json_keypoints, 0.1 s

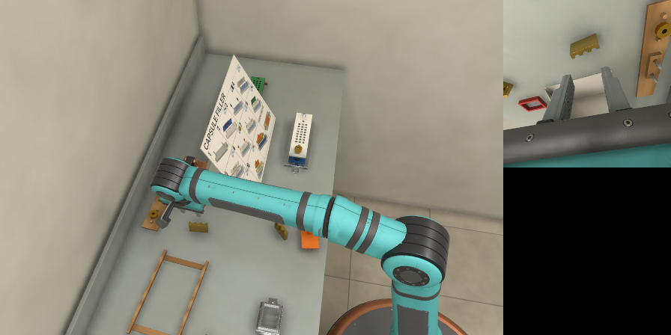R 667 -343 135, -10 -26 -96, 95 -33 -1, 36. Base. Camera 550 378 1185, -4 -64 -77, -100 6 1
{"arm": {"points": [678.4, -312.0, 250.4, 640.6, -334.0, 135.2, 693.4, -352.2, 134.9]}, "base": [0.0, 0.0, 0.000]}

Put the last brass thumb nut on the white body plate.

{"arm": {"points": [740.4, -334.5, 238.7, 706.6, -369.0, 125.3, 761.9, -377.1, 125.1]}, "base": [0.0, 0.2, 0.000]}
